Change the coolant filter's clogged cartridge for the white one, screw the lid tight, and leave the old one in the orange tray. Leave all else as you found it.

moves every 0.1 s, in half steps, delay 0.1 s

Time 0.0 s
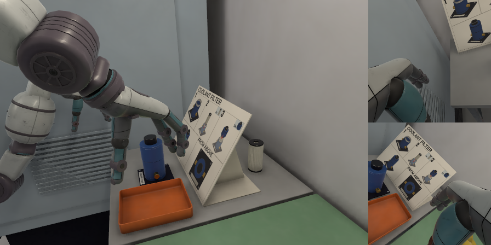C522 R478559351500600500573500568119t521486652i530630654m506630655e379438293 L400581472500600500426500432119t521514652i530370654m506370654e322619429

hold
R499502515500498500500t500503501i500497501m500496500
R495504537500492500500t500504501i500495501m500495500
R491508563500488500500t500505501m500495500
R489510586501484498500t500504501i500497501m500498500
R488512600501480498500t500510502i500494501m500496500
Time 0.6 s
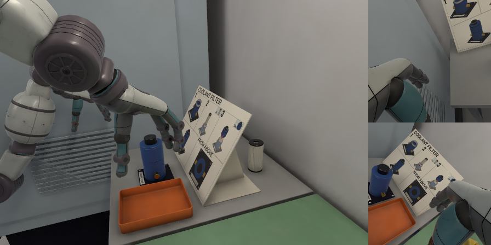C522 R477560361500600500569500573113t521491653i530624655m506625654e381438295 L400581472500600500426500433119t521514652i530370654m506370654e322619429

R486512604500478500500t499500500i500499500m500499500
R486512604500478500500t500498499
R486512604502478501500i500504499
R486512604502480501500m500501500
R488512605502480501500t500499500e545522538
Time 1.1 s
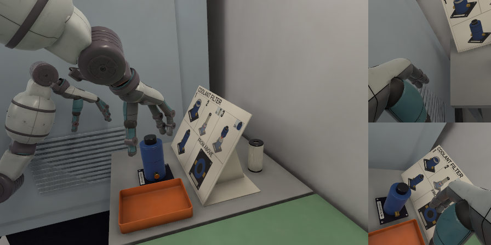C522 R473564389500600499552501585111t521492653i530624655m506624654e392440307 L400581472500600500426500432119t521514652i530370654m506370654e322619429

R488512605503478499500
R487512602503478499500
R487510602502484501500
R488510600502492501500
R488510588
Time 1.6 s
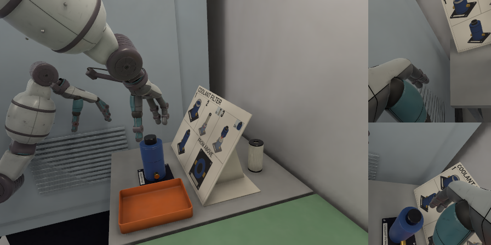C522 R469567417499600499537501593112t521492653i530624655m506624654e403444322 L400581472500600500426500433119t521514652i530370654m506370654e322619429

R492508567
R496502539503500499500
hold
hold
hold
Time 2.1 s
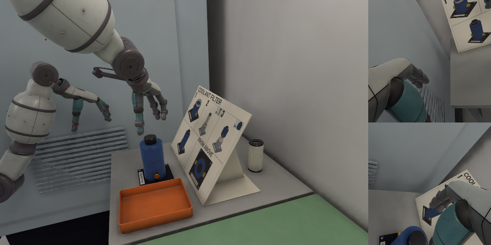C522 R467568430500600500536500593112t521492653i530624655m506624654e406444334 L400581472500600500426500433119t521514652i530370654m506370654e322619429

R500504500500498500500t500501500
R498514499500486500500t500504500i500497500m500496500
R497528497500472500500t500505500i500496500m500495500
R498536495500466500500t500503500i500496500
R498536493500464500500t500506501i500497500
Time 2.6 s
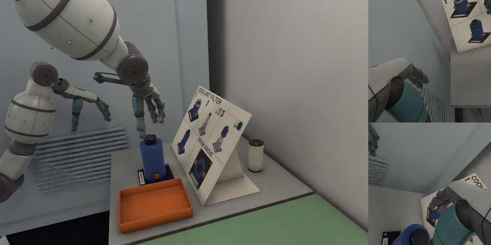C522 R466572429500600500523500597104t521496653i530620655m506620654e410449330 L400581472500600500426500432119t521514652i530370654m506370654e322619429

R497534497500464500500t500501500i500499500e540570462
R498534499500464500500t500499500e539570470
R498534499500464500500
R501534498501466503500
R503536499501466503500
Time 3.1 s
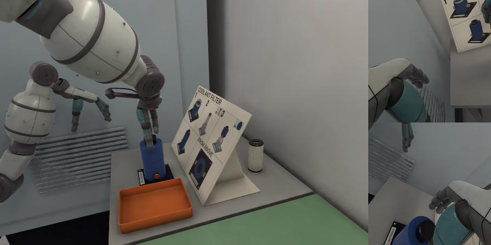C522 R466582428501600500489501599102t521497653i530619655m506619654e421467322 L400581472500600500426500433119t521514652i530370654m506370654e322619429

R501536498500466500500t500501500m500498500
R500534500500466500500t500504500i500496500m500495500
R499530502500468500500t500508500i500493500m500492500
R500518500500480500500t500510500i500490500m500490500
R500506500t500510500i500490500m500489500
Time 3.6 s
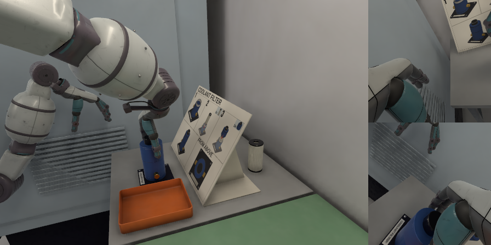C522 R466591428500600500459500591090t521503654i530613655m506613654e428480324 L400581472500600500426500433119t521514652i530370654m506370654e322619429

Rt500510500i500490500m500489500
Rt500497500i500490500m500489500
Ri500491500m500495500
Ri500501500m500495500
Rt501511500i500496499m500499499
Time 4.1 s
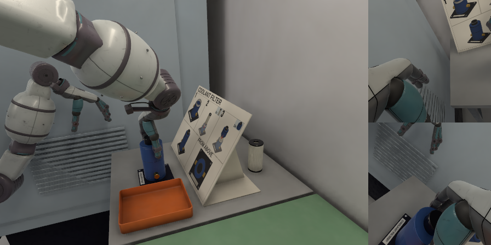C522 R466591428500600500458500591075t521504654i530600655m506598655e428481324 L400581472500600500426500433119t521514652i530370654m506370654e322619429

Rt501523500i500490499m500496499
Rt501531498i500484498m500494499
Rt502528498i500484498m500494499
R497500501500492500500t502529497i500481497m500492498
R497498501500478500500t502528497
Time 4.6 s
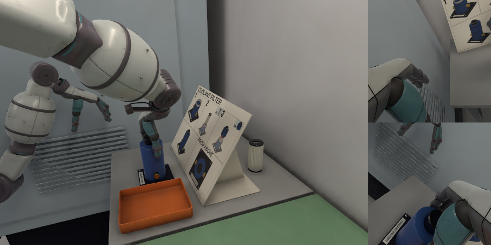C522 R466591428500600500458500591069t521509654i530600655m506596654e428481324 L400581472500600500426500433119t521514652i530370654m506370654e322619429

R495498502499460502500
R493498502499444502500t499528497
R494498500498426499500
R494498498498404499500e522528583
R494498498497392501500
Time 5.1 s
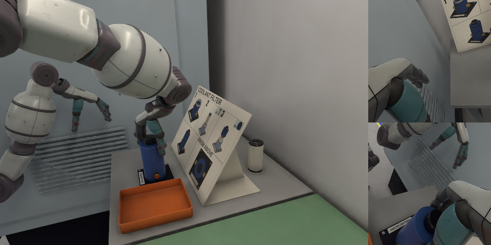C522 R466591428501600501419500559069t522509653i530600654m505596654e431486333 L400581472500600500426500432119t521514652i530370654m506370654e322619429

R496498499497390501500
R497498497496390499500e505508594
R498498495496392499500e506518570
R500498496496392499500
R501498496497390497500e494490549
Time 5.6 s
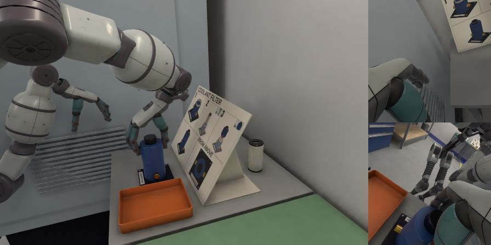C522 R464591427499600501408499462069t520509653i530601654m505596654e435491355 L400581472500600500426500432119t521514652i530370654m506370654e322619429

R501498496497390497500
R504498495497392497500
R506498496500392496500t504527498
R507498498500390496500e490466481
R507498498499390497500e500490455
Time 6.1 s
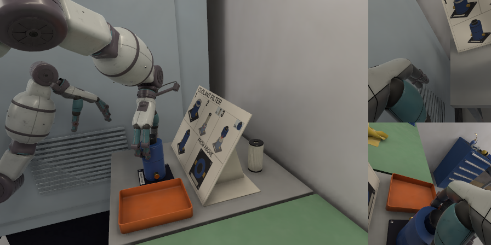C522 R464591426499600500485500401069t519510653i530601654m505597654e432485362 L400581472500600500426500433119t521514652i530370654m506370654e322619429

R509498499501390498500e502498432
R508498501503392499500e497490424
R508498501503392497500e492486418
R507498503503390497500t506527498i499480498e489490404
R507498503503390499500e488502391
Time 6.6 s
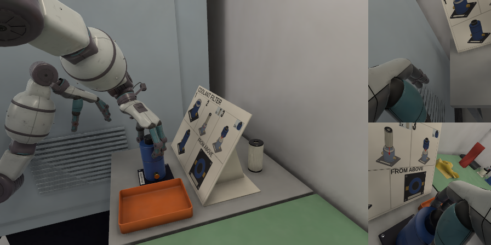C522 R466590425499600499577500436069t518509653i530601654m505597654e432482346 L400580472500600500426500433119t521514652i530370654m506370654e322619429

R507498505503392499500e486516379
R507500505504392500500e481526375
R504500506504394500500e479536381
R502500505504400501500
R502500507504408501500t503519499i500488499m501495499e476502433
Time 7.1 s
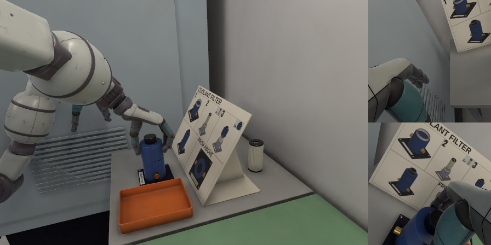C522 R467590426500600498595500532069t520509653i529600655m505596654e428486316 L400580471500600500426500433119t521514652i530370654m506370654e322619429

R502500507504420501500t500504500i500497500m500499500
R500500506502440501500t499500500i500501500m500501500
R501500503502468501500t500499500
Ri500501500m500501500
Rt501501500i500501500m500501500
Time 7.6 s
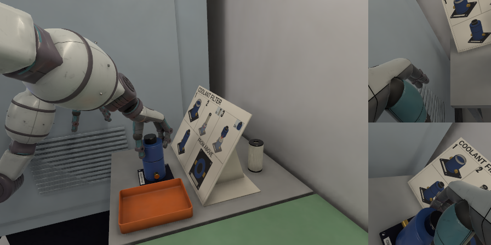C522 R467590427501600499564500577074t520505653i529601655m505597654e424486306 L400581472500600500426500432119t521514652i530370654m506370654e322619429

R500500500t500498500i500504500m500504500
Rt501494500i500509500m500510500
Rt501490500i500512500m501516501
R500500500500508500500t501494500i501509500
R497500501500532500500t501499500
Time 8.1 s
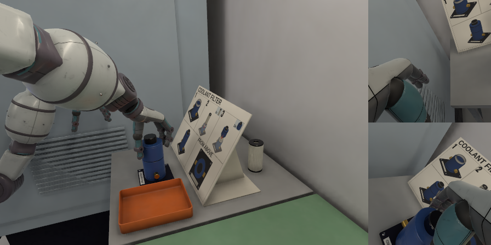C522 R467590427500600500565500576094t521497653i529612655m505611655e424486306 L400581472500600500426500433119t521514652i530370654m506370654e322619429

R496500500500558500500t500503500e510508519
R495500502500578500500t500503500e518516530
R497500503500590500500t500503500
R499500504498598499500e524476595
R498498506498602499500
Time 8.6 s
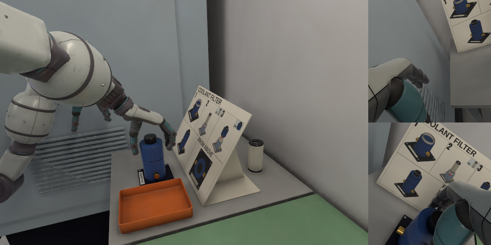C522 R466590427499600501598501521094t521500653i530615655m506614655e427487313 L400580471500600500426500433119t521514652i530370654m506370654e322619429

R497500503498606499500
R499500502496606499500
R500500500496606500500e513496618
R502498501496608500500
R503500499496608500500
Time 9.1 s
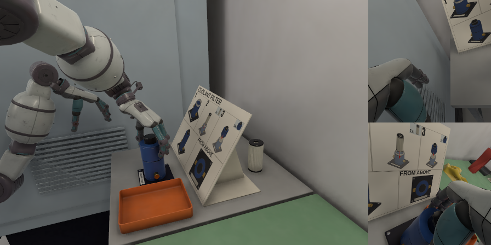C522 R466590427500600502571501429093t522501653i530615655m506614655e431482343 L400581472500600500426500432119t521514652i530370654m506370654e322619429

R500500500497606501500e509526572
R498500499497606501500
R500502496499606504500
R501500498499606504500e509534527
R501500498499608502500
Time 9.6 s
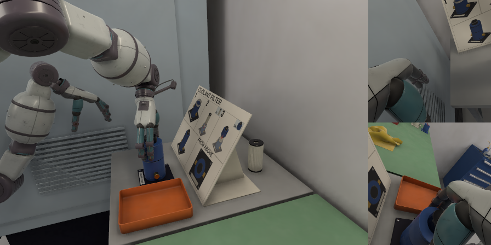C522 R466590427501600501479501402093t522501653i530615655m506614655e433488359 L400581472500600500426500433119t521514652i530370654m506370654e322619429

R501500498499608502500
R499500497501606503500e511530472
R499498497501606503500
R499500497503608503500
R501500498504608501500e501510417
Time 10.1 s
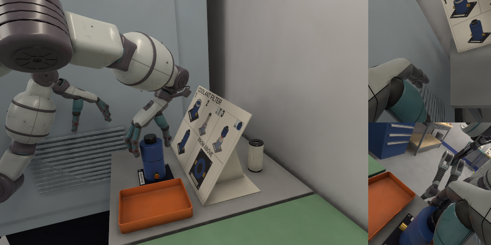C522 R466590426501600499406501466093t522501653i530615655m506614655e436495355 L400581472500600500426500433119t521514652i530370654m506370654e322619429

R499500497504606501500
R499498497504606501500
R498498499504608501500
R498498499504608501500
R498498499504606500500
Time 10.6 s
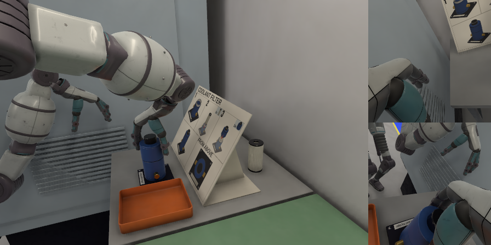C522 R466590426501600498421502561093t522501653i530615655m506614655e434494332 L400581472500600500426500433119t521514652i530370654m506370654e322619429

R499496502504604500500
R499496504504600500500
R497498503505588498500t500504500i500497500m500496500
R497498503505572498500t500507500i500493500m500493500
R500496500503546499500t500510500i500491500m500490500
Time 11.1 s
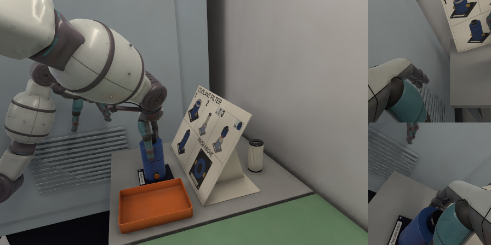C522 R465590427499600499498501600089t522503653i530613655m506612655e425480315 L400581472500600500426500433119t521514652i530370654m506370654e322619429

R503498499501520498500t500511500i500490500m500489500
R503502499501504498500t500505500i500490500m500489500
Rt500497500i500496500m500495500
Rt500504500i500499500m500499499
R500502500500480500500t500512500i499495500m500498499
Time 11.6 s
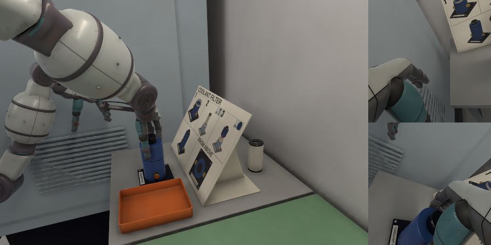C522 R466590427500600500513500599074t522508653i530603655m506601655e422471318 L400581472500600500426500433119t521514652i530370654m506370654e322619429

R499502497500454500500t500520499i499491499m500496499
R501500496500430500500t500520499i500491499m500495499
R503500497500414500500t500520499i500489499m500493499
R503500497499404502500t500518499i500488499m500492499
R503500499499396502500m500491499e537546578
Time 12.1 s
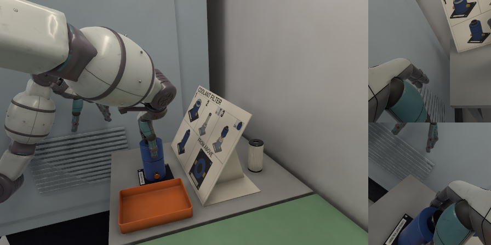C522 R465590426501600500457500590071t523512654i530604655m506603655e428488315 L400581472500600500426500432119t521514652i530370654m506370654e322619429

R502500501497392501500i500486499
R503500499497392501500
R504500501497394501500e520512612
R504500501496394499500
R504500501496392499500
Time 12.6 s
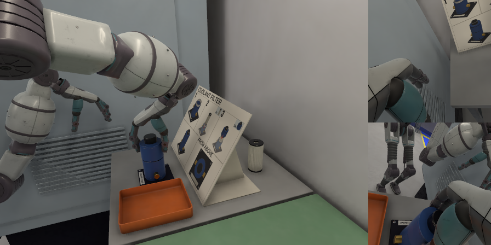C522 R466590426500600502401500513071t522512654i530603655m505603655e435495339 L400581472500600500426500433119t521514652i530370654m506370654e322619429

R504500501496392499500e501494588
R504500501496392499500
R504500501496392499500
R503500503497392497500e491476535
R503500503497392497500
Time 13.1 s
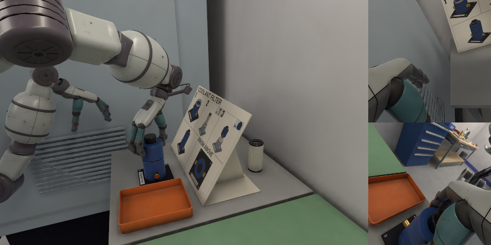C522 R466590426499600501436500423071t521512653i530603655m505603655e435493359 L400581472500600500426500433119t521514652i530370654m506370654e322619429

R503500503497394497500
R501500503499394497500e489464483
R501498503499392497500
R501498503501394498500e492472448
R501500503501394498500
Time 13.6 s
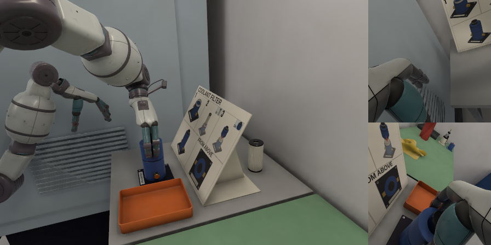C522 R466590427499600499531500405071t521511653i530603655m505602655e432485357 L400581472500600500426500433119t521514652i530370654m506370654e322619429

R501500503501394498500e492484420
R499500502501396498500
R499500502503396499500e490504391
R499500502503394499500i499489499m501492499
R498500499503394499500e483532374
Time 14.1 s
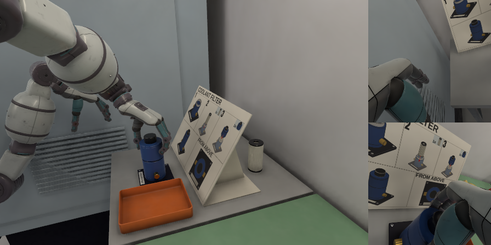C522 R466589427499600499597500475071t520511653i530602655m505602655e430481335 L400581472500600500426500433119t521514652i530370654m506370654e322619429

R498500499502398501500
R498500499504402501500
R500500500504408501500t500511500i500493500m501495500e474504426
R501500498504422501500t500502500i500499500m500499500
R501500498504444501500t499500500i500501500m500501500
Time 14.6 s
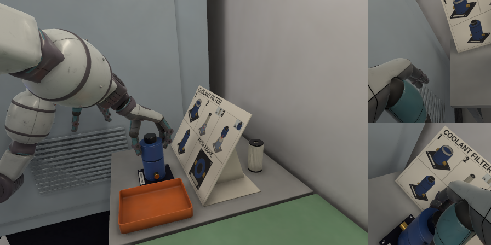C522 R466589427501600498578501563072t521510653i530602655m506602655e425486309 L400581471500600500426500433119t521514652i530370654m506370654e322619429

R503500499504472501500t500499500
Ri500501500m500501500
Rt500499500i500501500m500501500
Rt500497500i500504500m500504500
Rt500493500i500508500m500509500
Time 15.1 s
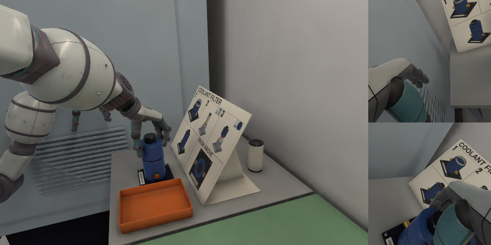C522 R466589427500600500565500576076t521507653i530604655m505604655e423486305 L400581472500600500426500433119t521514652i530370654m506370654e322619429

Rt500491500i500510500m500511500
R500500500499512502500t500495500
R500500500499538502500t500499500i500503500
R499500502500562500500t500502500e513510522
R499502502498582499500e522514543
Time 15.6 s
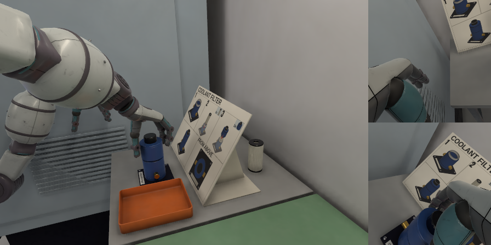C522 R466589427499600500578501563094t521500653i530615655m505615655e424486306 L400581472500600500426500433119t521514652i530370654m506370654e322619429

R502502501498596499500
R503500503499602497500
R501498503499606497500
R499500502498606499500e517476624
R502500501496606500500
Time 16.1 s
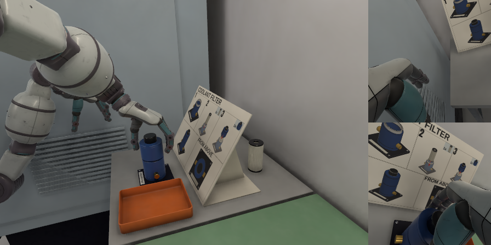C522 R466589427500600502597501476093t521501653i530615655m505615655e429483327 L400581472500600500426500432119t521514652i530370654m506370654e322619429

R503502499496608500500e513500614
R502500501496608500500
R500500500497606501500
R500500500497606501500e509526567
R498500499497606503500
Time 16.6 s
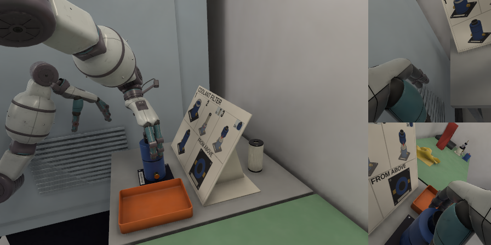C522 R467589427501600502532501405093t521501653i530615655m505615655e432483353 L400581472500600500426500433119t521514652i530370654m506370654e322619429

R501502498499606504500
R501500498499608502500e510534519
R499500497499608502500
R499500497501606503500
R501502498501606503500e509528469
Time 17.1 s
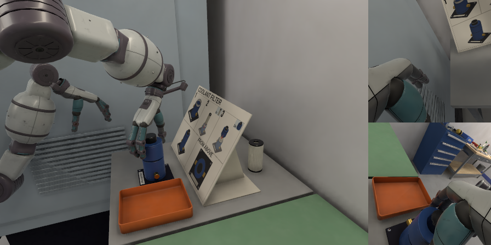C522 R466589426501600500437501422093t521501653i530615655m505615655e434491360 L400581472500600500426500433119t521514652i530370654m506370654e322619429

R501500498501608503500
R499500497503608503500
R499498497504606501500e501510413
R499500497504606501500
R501500498504608501500e486490396
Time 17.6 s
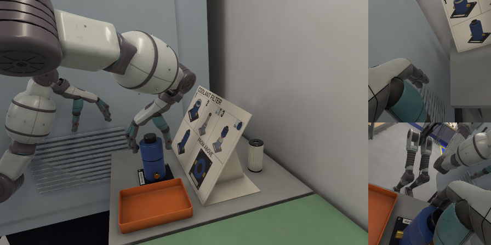C522 R466589426501600499401501511093t521501653i530615655m505615655e436495346 L400581472500600500426500433119t521514652i530370654m506370654e322619429

R500498500504608501500
R498498499504608500500
R498498499504606500500
R497498501506602500500
R499498504506596500500i500499500m500499500
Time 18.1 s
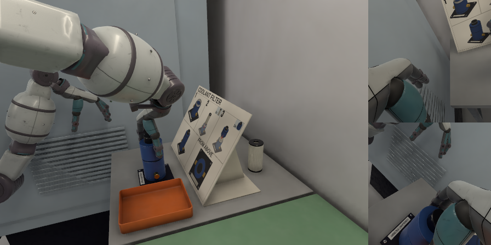C522 R466589426500600498456502590093t521501653i530615655m505615655e430489321 L400581472500600500426500433119t521514652i530370654m506370654e322619429

R499498504504584500500t500504500i500495500m500495500e464426482
R499496502503566497500t500508500i500492500m500492500
R500498500501538496500t500510500i500490500m500490500
R501498498501514498500t500510500i500490500m500489500
R503502499t500499500i500490500m500489500
